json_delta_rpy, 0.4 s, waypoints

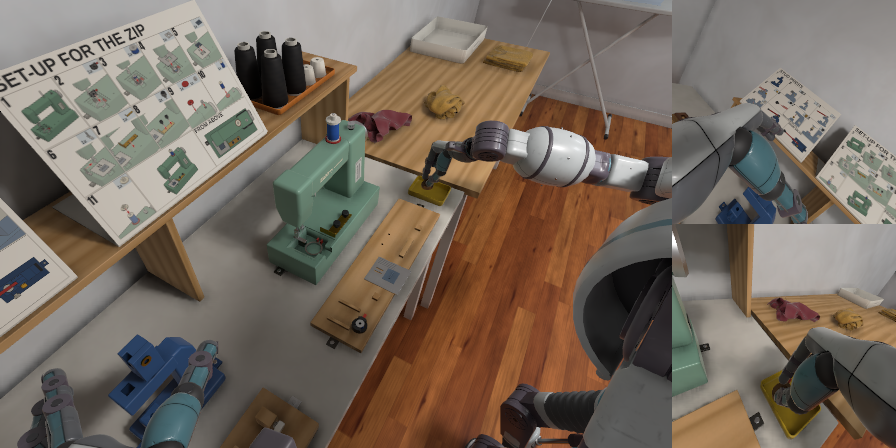R 648 -299 84, 18 24 -95, 82 -58 1, 3, tips 20 41 154, 24 72 156, 9 56 78. L 420 599 455, 87 -37 -32, -42 -90 -9, 119, tips 21 13 152, 30 -130 154, 6 -130 154. Base. Camera 160 566 850, 50 -48 -72, -68 -73 1

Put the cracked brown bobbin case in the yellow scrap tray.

{"right": {"position": {"x": 1.4, "y": -7.1, "z": -2.1}, "rotation": {"roll": 0.0, "pitch": 0.0, "yaw": -0.1}, "grip": 0.00, "thumb": {"thumb_x": 2.2, "thumb_y": 7.8, "thumb_z": -2.0}, "index": {"index_x": 1.4, "index_y": -7.1, "index_z": -2.2}, "middle": {"middle_x": 0.0, "middle_y": 0.0, "middle_z": 1.0}}, "left": {"position": {"x": 0.0, "y": -0.3, "z": 0.2}}, "base": {"forward": 0.0, "left": -0.2, "turn_left": 0.0}}
